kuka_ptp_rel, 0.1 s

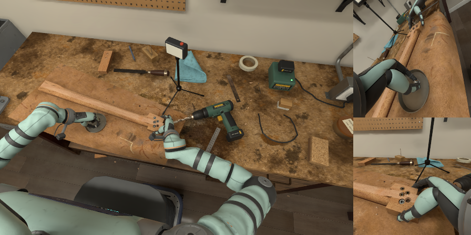R joints 37 45 -66 118 16 -61 139, 423 -39 26, 16 69 -71, 97 -23 1, 67, tips 12 0 105, 18 79 106, 2 79 106. L joints 6 53 -15 121 83 -76 9, 368 244 23, -2 -2 -100, -68 73 0, 1, tips 13 -29 104, 13 -49 105, 5 -36 60. Torso joints 334. Base. Camera 119 -211 750, 44 12 -89, 20 -98 -4

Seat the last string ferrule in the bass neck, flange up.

R: PTP_REL {A1 -0.05, A2 -0.03, A3 -0.03, A4 -0.07, A5 -0.09, A6 0.07, A7 0.00}
R: GRIP(51.8)
L: PTP_REL {A1 0.41, A2 -0.21, A3 0.54, A4 -2.40, A5 3.87, A6 -0.07, A7 -0.13}
L: GRIP(0.0)
